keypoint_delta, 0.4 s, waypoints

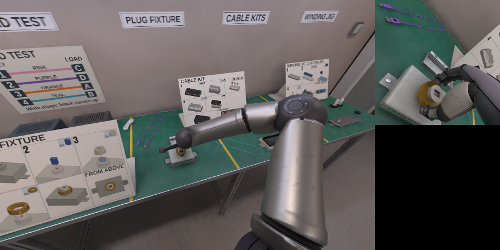R -30 501 416, 0 100 0, -12 0 99, 39, tips 12 13 104, 20 64 105, 6 65 105, -8 34 50. Base. Camera 1358, 0 64 77, 100 0 0

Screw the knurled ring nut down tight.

R500500500457500532541500469t502519496i498489498m500488497r500501498 B500500500
